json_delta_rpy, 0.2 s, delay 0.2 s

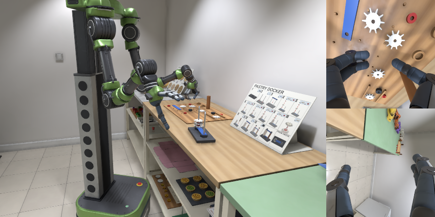R 533 -536 227, 74 -50 -45, 37 -25 89, 126, tips 0 -75 146, 12 74 147, -12 74 147. L 516 358 79, -1 -2 -100, 64 77 -2, 42, tips 0 30 129, 12 -29 131, -12 -29 131. Base. Camera 691 -1395 482, -22 94 -26, 97 23 1

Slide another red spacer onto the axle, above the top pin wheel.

{"right": {"position": {"x": 0.0, "y": 0.3, "z": 0.1}}, "left": {"position": {"x": -5.1, "y": 28.0, "z": -10.4}, "rotation": {"roll": -0.2, "pitch": 0.1, "yaw": 0.4}}}
